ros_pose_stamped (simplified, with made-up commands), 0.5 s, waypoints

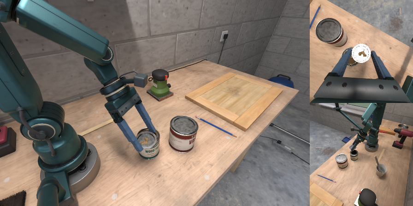R 192 -107 994, 21 -45 -87, -91 -42 0, 62. Camera 53 -331 1302, 49 64 -59, 79 -61 0
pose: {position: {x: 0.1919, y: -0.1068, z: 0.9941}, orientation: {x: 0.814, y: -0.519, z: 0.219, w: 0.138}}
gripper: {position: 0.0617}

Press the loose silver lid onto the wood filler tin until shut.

pose: {position: {x: 0.2094, y: -0.0879, z: 0.9861}, orientation: {x: 0.815, y: -0.519, z: 0.219, w: 0.139}}
gripper: {position: 0.0539}
